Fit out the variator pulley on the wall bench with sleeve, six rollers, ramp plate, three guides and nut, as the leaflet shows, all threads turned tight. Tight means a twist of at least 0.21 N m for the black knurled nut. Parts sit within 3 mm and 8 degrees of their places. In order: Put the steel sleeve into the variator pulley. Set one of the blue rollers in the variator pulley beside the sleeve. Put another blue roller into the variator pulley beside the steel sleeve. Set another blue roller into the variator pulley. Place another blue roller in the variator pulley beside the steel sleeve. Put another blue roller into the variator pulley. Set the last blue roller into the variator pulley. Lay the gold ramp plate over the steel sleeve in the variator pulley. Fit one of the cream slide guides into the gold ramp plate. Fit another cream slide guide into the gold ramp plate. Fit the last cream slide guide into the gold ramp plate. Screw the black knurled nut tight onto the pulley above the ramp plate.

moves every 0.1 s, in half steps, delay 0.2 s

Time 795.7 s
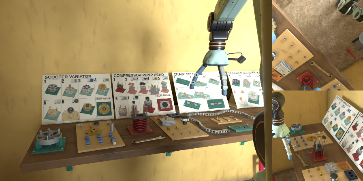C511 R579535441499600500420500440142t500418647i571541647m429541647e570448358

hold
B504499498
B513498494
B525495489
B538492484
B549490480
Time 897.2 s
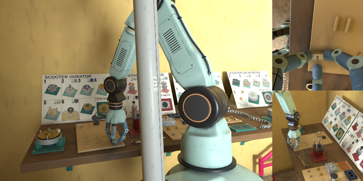C511 R481597447500600500506500600019t500482647i515510647m485508646e518458425

hold
hold
R500484500i496494498
R497466501500498500500
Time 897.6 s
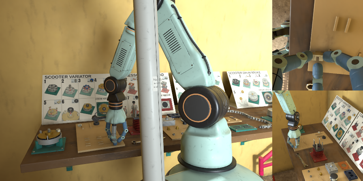C511 R481597447500600500506500600015t500483646i514510646m489506644e518458425

R485446498500488500500
R468434500498472499500
R444436500499452497500
R426446501501438498500
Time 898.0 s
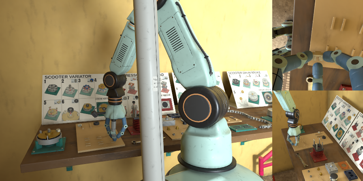C511 R479588447500600500500500600015t500483646i514510646m490506644e523454420

R417460500500430500500
R417468500498428499500
R417474500498428499500
R415478499500426500500
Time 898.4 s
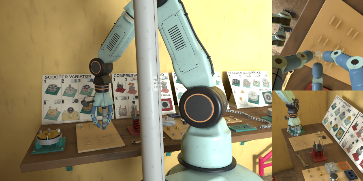C511 R463577447501600500454500589015t500483646i514510646m490506644e519456419

R415482499500426500500
R417484500500428500500i496493497
R417484500500428500500
R414484501500426500500
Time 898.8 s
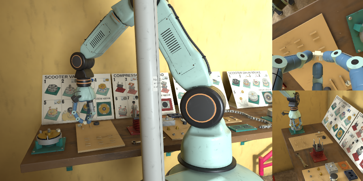C511 R444572447501600500414501551015t500483646i514510646m490506644e509461420

R417486500500426500500
R417488500500426500500
R415492499500428500500
R415496499500428500500
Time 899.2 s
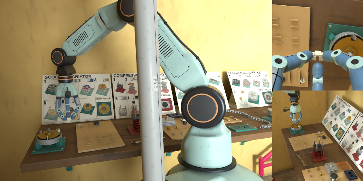C511 R426569447502600501400502497015t500482646i515509646m490506644e497469421

R415502499500426500500
R418512501500430500500
R427528502500438500500
R444544500500450500500
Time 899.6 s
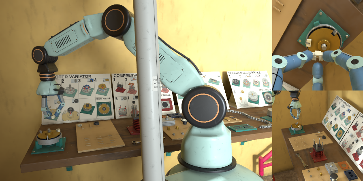C511 R407568447502600501416502445015t500482646i515509646m490506644e484483421

R469550501500472500500
R490548501
R497534501i497493498
R500516500
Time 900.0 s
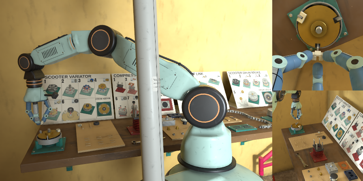C511 R397578448502600501436502423015t500482646i515509646m490506644e476495422

R500506500502500501500
hold
hold
R502502501498508503500
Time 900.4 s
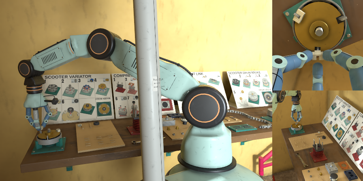C511 R397581448502600502436503423016t500482646i516509647m490506644e476495422

R501506503496516507500
R501510503497514505500
R499514502499508502500
R498514499499504502500i495494497
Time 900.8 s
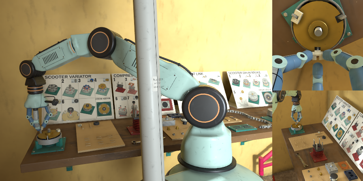C511 R397582448499600500431499428016t500482646i516509647m490506644e477494423

R498516499
R498516499
R500508500
hold
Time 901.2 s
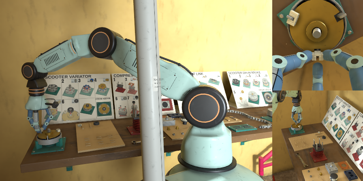C511 R397585448498600500429498430016t500482646i516508647m490506644e477495423

R500500500
hold
hold
hold
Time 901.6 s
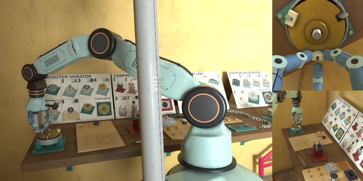C511 R397586448498600500429498430016t500482646i516508647m490506644e477495423

R499500502t500504499i496496498
Rt500501499i499499499
Rt500499500i501500500m499501500
Rt500497500i503501500m497502500
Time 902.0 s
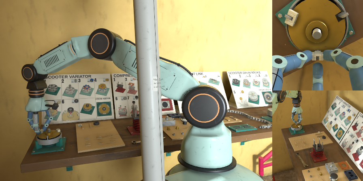C511 R397586448498600500429498430016t500482647i516509647m490506644e477495423

Rt500496500i504502500m496503500
hold
Rm496502501
Rm496502502
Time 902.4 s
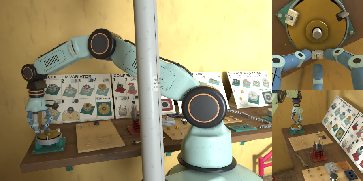C511 R397586448498600500429498430024t500478647i520511647m486508644e477495423

Rm496502502
hold
hold
R498486499
R500470500
